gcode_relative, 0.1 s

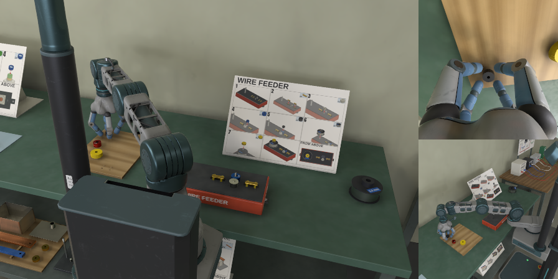R 595 462 31, 0 0 -100, -56 83 0, 40, tips 0 -30 158, 30 0 158, 0 29 158, -30 0 158. Base. Camera -602 -228 816, 83 19 -52, 25 -97 5

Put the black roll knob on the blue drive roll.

G91 G1 X0.1 Y-0.1 Z-0.5 A0.0 B0.0 C0.0 S32.2
M100 (thumb) 0.0 7.1 0.0
M100 (index) -6.1 0.0 -0.2
M100 (middle) 0.0 -6.9 0.0
M100 (ring) 5.9 0.0 -0.3
